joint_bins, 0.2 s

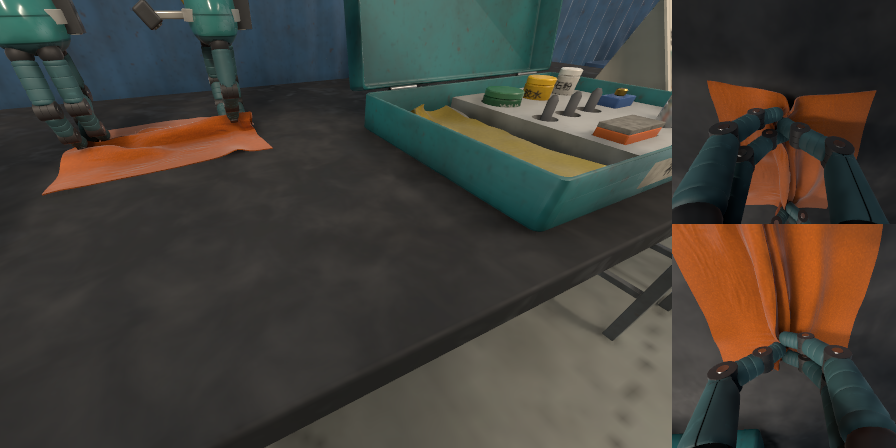R joints 96 28 -55 51 71 -94 43, 638 -87 30, 1 1 -100, 100 -5 1, 0, tips 0 -7 141, 12 3 144, -12 4 145. L joints 118 33 -110 57 -61 69 41, 622 86 29, 0 -1 -100, 100 0 0, 0, tips 0 1 140, 12 -9 145, -12 4 143. Torso joints 425. Base. Head -26 37. Camera 180 -38 151, 72 -35 -61, -43 -90 0

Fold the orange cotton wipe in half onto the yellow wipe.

128 128 128 128 128 128 128 0 128 128 128 128 128 128 128 128 128 128 128 128 128 128 128 128 0 128 128 128 128 129 128 128 129 128 128 128 128 128 128 128
